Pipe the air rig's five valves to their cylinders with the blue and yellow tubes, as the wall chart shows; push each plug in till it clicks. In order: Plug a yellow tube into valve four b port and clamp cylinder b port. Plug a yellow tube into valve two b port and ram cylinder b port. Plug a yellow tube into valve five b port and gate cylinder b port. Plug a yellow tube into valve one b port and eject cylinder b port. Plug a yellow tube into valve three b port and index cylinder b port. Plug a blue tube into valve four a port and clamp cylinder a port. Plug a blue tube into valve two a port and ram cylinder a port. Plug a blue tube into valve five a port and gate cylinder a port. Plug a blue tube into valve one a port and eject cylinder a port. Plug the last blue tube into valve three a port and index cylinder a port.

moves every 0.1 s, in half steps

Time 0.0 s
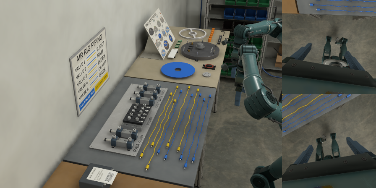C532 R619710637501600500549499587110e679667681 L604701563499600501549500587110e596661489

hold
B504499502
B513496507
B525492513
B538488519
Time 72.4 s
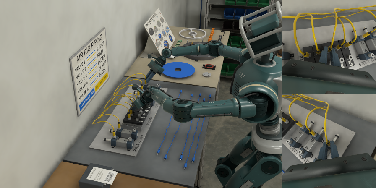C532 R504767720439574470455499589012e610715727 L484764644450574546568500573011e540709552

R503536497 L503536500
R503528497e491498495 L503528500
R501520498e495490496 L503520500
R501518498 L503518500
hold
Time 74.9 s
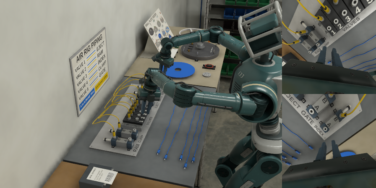C532 R531754720492598518424483563019e608692726 L500751612479597485594524524018e541689551

R538498496527486478500 L520498449465518489500
R539498494525488477500 L523496449465518491500
R539498494525488477500 L523496449467518490500
R539498494527488478500 L520498449467518490500
R539500494527486478500 L520500449467518490500e503488503
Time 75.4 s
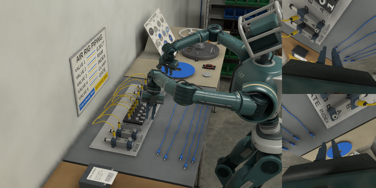C532 R541753718508591541414486549019e605688723 L505751598483590459598519501018e541687552

R539508494527486478500 L521508444465520491500e503488500
R541520493527488478500 L524520441467518490500
R545536491527488478500 L525536437467518490500
R548548491527488478500e477512483 L526548436467518490500
R549554492527488478500e474516481 L526556436468518491500
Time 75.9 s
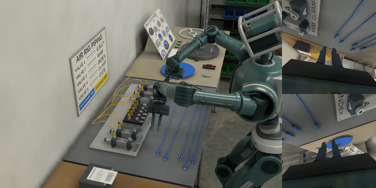C532 R553761716519576563407493536019e601689720 L512759582481575436598508480018e541688550

R548558491524488478500 L525560437470516492500
R538558490519490484500 L520560449477512493500
R525556492513494490500 L514556465484508494500
R514546496507498495500 L508544481490506497500
R506534500503500497500 L504534493
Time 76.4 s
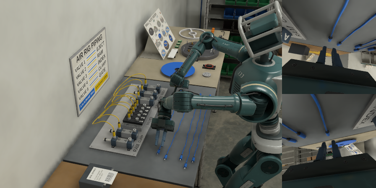C532 R560775714522564573404499529019e595697715 L515773572477564427595500470018e540696550

R502518501 L502518501
R500508500 L502508501
hold
hold
hold
R497512500500502500500 L496512499500496500500
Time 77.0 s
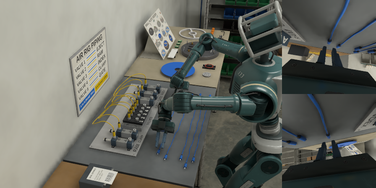C532 R560777714522564573404500529019e595698715 L515775572477564427596500471018e540697551

R496522502500504500500 L493522499500494500500
R496526502 L494526500
R497524500 L497524500
R500518500 L498518499
R500514500 L500514500
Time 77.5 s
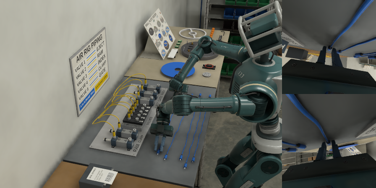C532 R560782714524564573405500531019e593702713 L514781572479564426596500473018e540702553

L500508500
hold
hold
R500502500497502500481 L500502500500500500481
hold
hold
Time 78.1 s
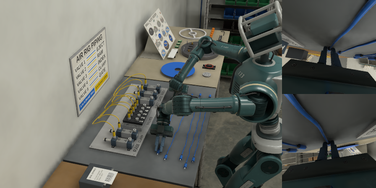C532 R560783714524565572405500532012e593703714 L514781572479564426596500473012e540702553

hold
hold
hold
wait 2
R494488498496502505500 L498486506507496501500e501484493
R488470495490506512500e511472512 L494470510516492503500e502470483
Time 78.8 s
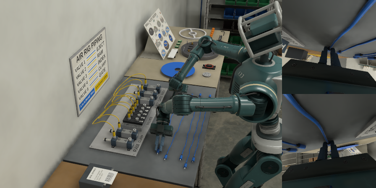C532 R559781714524567571406499533012e593702714 L514779573480566428597502474011e540701552

R482448493484512518500 L489450516525488505500
R479434490479514521500 L487440521529486506500
R476428488476516525500 L485434524533484507500
R474426488476516525500 L485430524533484507500
R474426488476516525500 L485428524533482507500
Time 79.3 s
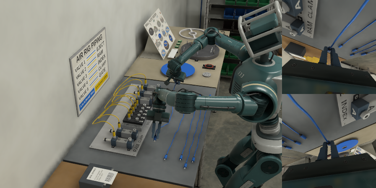C532 R553763711516583553413487547012e601692721 L511763578484583447599513490011e541691542

R474428488475516523500 L485432524533482507500
R469434487474518525500 L479436521535484509500e515470461
R466440484475518526500e524476512 L474444518535484509500e516476463
R463452482476516525500 L470454511533484507500
R457458479476516525500 L465462504533484507500
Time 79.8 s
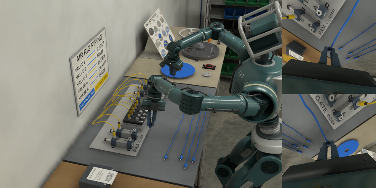C532 R544748707502595532425481563012e608686724 L504748583484595472598519510011e545685532

R454470479475518526500 L460472497535484509500
R451478477475518526500 L456478494535482509500
R450482476476516525500 L455484491533484507500
R448484474478516526500 L452484491533484507500
R448484474477516527500 L451484490535484509500
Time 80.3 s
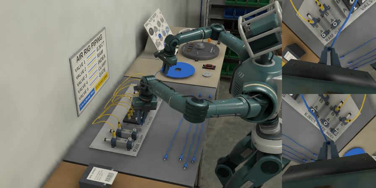C532 R531742701483598512441480578012e609687725 L492742581480598500593519530011e548687521

R450482476475516526500 L452482488535484509500
R450480476475516526500 L454484489535484509500
R448482474475516526500e502504501 L452482491535482509500
R447482476475518526500 L451480490533482507500e510512479
R449478477476516525500 L451480490533484507500e511508481
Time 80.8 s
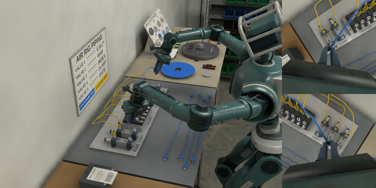C532 R517737694461592495458487590012e608689725 L480737578471592527586512549011e551691514

R449480477476516525500 L451480490533484510500
R447480473475516526500 L454482489533484510500
R448484456478518526500 L463484503533488507500
R450488436479518524500 L474488518532492506500
R458498414484516518500 L496498539522500505500
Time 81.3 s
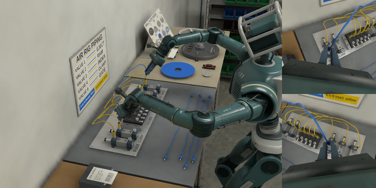C532 R503733683440579486475499597012e605692723 L470733579462579548580502560011e553696510

R467506400491514511500e453496460 L517506557513508503500
R476512393496512505500e451486450 L534512568506514500500
R483516391499512502500 L542516570503518500500
R486526396500510500500 L545528567500518500500
R490538407500508500500 L544538559500516500500e494504510
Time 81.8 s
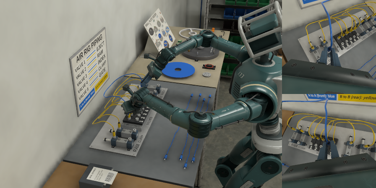C532 R497738655436577490485500599012e591691710 L480738597468577556587500549011e551698512

R499564436500506500500 L538558538500510500500e497512503
R508584470 L527574515
R509584489e491536495 L517578502500502500500
R507570495e497528500 L510566498
R504550498 L505548497
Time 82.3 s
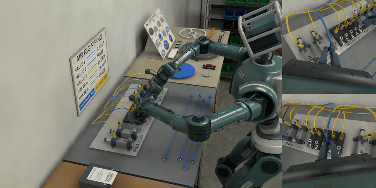C532 R499757648436577491487501599012e586699705 L485756600470577557589500546011e551703512

R503538500 L503536497
R500520500 L500520500
hold
hold
L500500500
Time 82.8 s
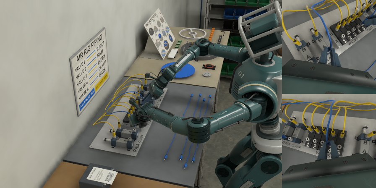C532 R499761648436577491487501599012e586702704 L485759600470577557589500546011e551705513

R499500502
hold
R500500500
hold
hold
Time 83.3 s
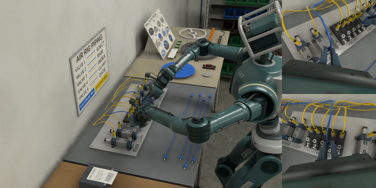C532 R499761648436577491487501599012e586702704 L485759600470577557589500546011e551705513

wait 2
R500506500 L501506498
R499512502502500501500 L503510500
R499514502 L503512500501500498500
R500512500 L500510500
R500512500 L500512500
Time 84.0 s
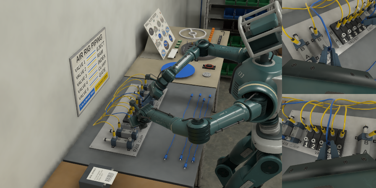C532 R499763648436576492487500599012e586703704 L486762600471576557589499546011e551706513

R500516500 L500516500
R502522501 L501522498
R503532500 L503532500500500500500
R503536500 L503536500
R503540500 L503540500
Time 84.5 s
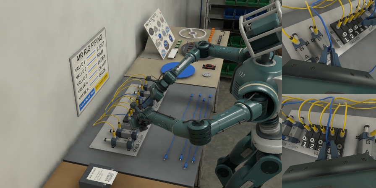C532 R499766648434574492487499599012e586706704 L486764600469574559589501546011e551708512

R503540500 L503540500
R504536498 L504536498
hold
hold
R503528500 L504528498
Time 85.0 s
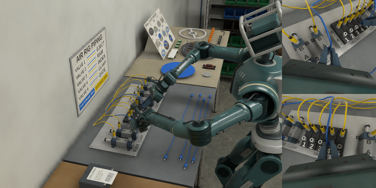C532 R498766648433574492487499599012e586707704 L486765600468574559589501546011e551709512

R503520500e497494495 L503520500
R503518500 L503518500
hold
hold
R503510500500500494510 L501510498495500496510
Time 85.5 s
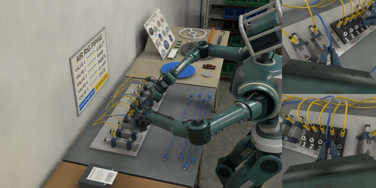C532 R498766648434575492487500599012e586706704 L486765600469575559589500546011e551708513

R502504501500500494507 L501504498495500496507
hold
R500490500501500498500 L501490498
R510480501505496494500 L505480491493504499500
R519462503509492489500 L507464485486506498500
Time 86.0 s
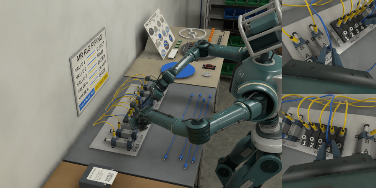C532 R500764649438578492485498599019e586704704 L486763599471578555589501545018e551706513

R529448509514488483500 L514448478477510499500
R541446514518484476500 L519444472470512498500
R547458522521482473500 L523458470467514495500
R552474529523482473500 L526476472466514497500
R552490534523482473500e509466505 L528492474466514497500e494468513
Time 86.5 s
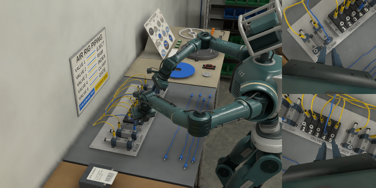C532 R511753654457590499469486594019e588693706 L492752591478591535594510533018e551697513

R554500538522482471500 L526498475466514497500
R556502540522482471500 L526500475466514497500
R554502538523482473500 L526502475466514497500
R554502538523484473500 L528500474464512496500
R554500541523484473500 L528500474464512496500
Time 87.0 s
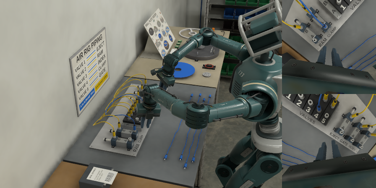C532 R526754664480597513450478584019e590687708 L499752584483598507597516517018e549691517

R554500541522482471500 L526498475466514497500
R554500538522482471500e506484502 L528500474466514497500
R553500537523482473500e504480498 L526498475466514497500
R553498540523484473500 L525498474466514497500
R554498541523484473500 L526498475466514497500
